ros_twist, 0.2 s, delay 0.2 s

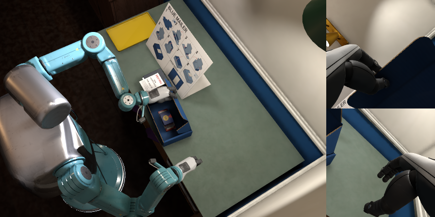R 462 -385 235, 14 1 -99, 99 -1 14, 61, tips 15 9 125, 21 85 126, 4 85 126. L 575 -91 264, 65 -11 -75, -74 11 -66, 0, tips 15 -41 124, 21 -52 126, 2 -52 125. Base. Camera 250 -521 1407, 21 33 -92, 86 -51 1

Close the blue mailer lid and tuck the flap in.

right_twist: {linear: {x: 0.115, y: 0.152, z: 0.025}, angular: {x: 0.06, y: 0.70, z: -0.14}}
right_gripper: {position: 0.061}
right_thumb: {thumb_x: 0.000, thumb_y: 0.000, thumb_z: 0.000}
right_index: {index_x: 0.000, index_y: 0.000, index_z: 0.000}
right_middle: {middle_x: 0.000, middle_y: 0.000, middle_z: 0.000}
left_twist: {linear: {x: -0.021, y: 0.004, z: -0.039}, angular: {x: -0.11, y: -0.69, z: 0.02}}
left_gripper: {position: 0.000}
left_thumb: {thumb_x: 0.000, thumb_y: 0.000, thumb_z: 0.000}
left_index: {index_x: 0.000, index_y: 0.000, index_z: 0.000}
left_middle: {middle_x: 0.000, middle_y: 0.000, middle_z: 0.000}
cmd_vel: {linear: {x: 0.000, y: 0.000}, angular: {z: 0.00}}
